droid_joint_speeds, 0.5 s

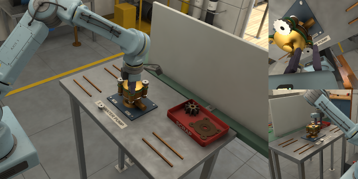R joints -18 49 -72 93 21 90 115, 543 -205 117, 0 0 -100, -39 -92 0, 34. Torso joints 478. Base. Camera 31 -811 717, 52 61 -60, 78 -63 4

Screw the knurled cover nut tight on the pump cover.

[0.27, -0.28, 0.64, -0.11, -0.34, -0.32, -1.48, 0.53, 0.000, 0.000, 0.000, 0.000]
